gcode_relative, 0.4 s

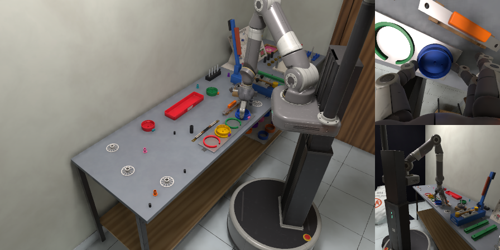R 283 -278 849, -1 -2 -100, -15 -99 2, 77, tips 0 -58 176, 30 96 176, 0 42 178, -30 96 176. Base. Camera 355 1282 1949, 14 -77 -62, -98 -18 0

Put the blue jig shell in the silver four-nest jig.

G91 G1 X0.0 Y0.0 Z0.0 A0.0 B0.0 C0.0 S81.3
M100 (thumb) 0.0 -13.4 0.1
M100 (middle) 0.0 17.7 2.4
